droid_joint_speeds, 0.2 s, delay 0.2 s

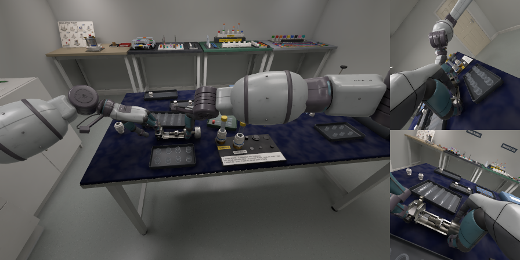R joints 128 34 -105 107 51 -59 90, 789 20 39, 0 20 -98, 100 3 1, 24, tips 21 28 153, 22 87 155, 9 56 78. L joints 95 58 -61 100 119 -54 -69, 742 172 75, 21 -34 -91, 1 94 -35, 17, tips 21 -32 153, 22 -85 155, 9 -54 93. Torso joints 296. Base. Head -1 40. Camera 257 -2 495, 76 -2 -65, -2 -100 0

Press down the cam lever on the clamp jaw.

[0.00, 0.00, 0.00, 0.00, 0.00, 0.00, 0.00, 0.93, 0.000, 0.000, 0.000, 0.000, 0.000, 0.000, 0.000, 0.000, 0.000, 0.17, -0.11, -0.08, -0.10, -0.17, -0.24, 0.19, 0.86, 0.000, 0.000, 0.000, 0.000, 0.000, 0.000, 0.000, 0.000, 0.000, 0.000, 0.000, 0.000, 0.00, 0.00, 0.00]
